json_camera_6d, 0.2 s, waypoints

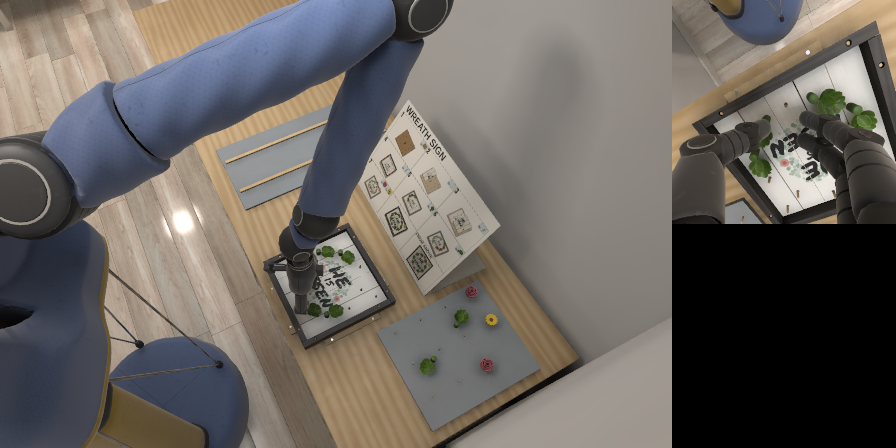R -77 174 1207, 1 52 86, 8 -85 52, 33, tips 0 -28 175, 15 28 178, -15 28 178. Base. Camera 1187, -2 -50 -87
{"arm": {"position": [-0.077, 0.174, 1.207], "rotation": [-0.997, -0.060, 0.049, 0.076, -0.853, 0.516], "gripper": 0.033, "thumb": [0.000, -0.028, 0.175], "index": [0.015, 0.028, 0.178], "middle": [-0.015, 0.028, 0.178]}, "base": [0.000, 0.000, 0.000]}

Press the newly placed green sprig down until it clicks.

{"arm": {"position": [-0.067, 0.169, 1.198], "rotation": [-0.997, -0.058, 0.059, 0.079, -0.867, 0.492], "gripper": 0.040, "thumb": [0.000, -0.033, 0.178], "index": [0.015, 0.027, 0.178], "middle": [-0.015, 0.028, 0.178]}, "base": [0.000, 0.000, 0.000]}
